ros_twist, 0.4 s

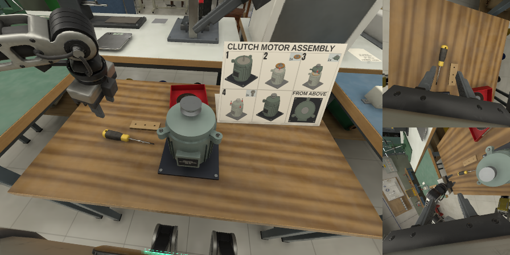R 387 41 434, 16 77 -62, -13 -60 -79, 54. L 411 289 190, 18 27 -95, 98 -10 15, 48. Base. Head 6 51. Camera 116 8 489, 63 7 -78, 11 -99 0

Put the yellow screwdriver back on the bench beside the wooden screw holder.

right_twist: {linear: {x: 0.000, y: 0.000, z: 0.000}, angular: {x: 0.00, y: 0.00, z: 0.00}}
right_gripper: {position: 0.054}
left_twist: {linear: {x: -0.003, y: 0.000, z: 0.102}, angular: {x: 0.00, y: 0.00, z: 0.00}}
left_gripper: {position: 0.048}
cmd_vel: {linear: {x: 0.000, y: 0.000}, angular: {z: 0.000}}
head: {pan: 0.00, tilt: 0.00}
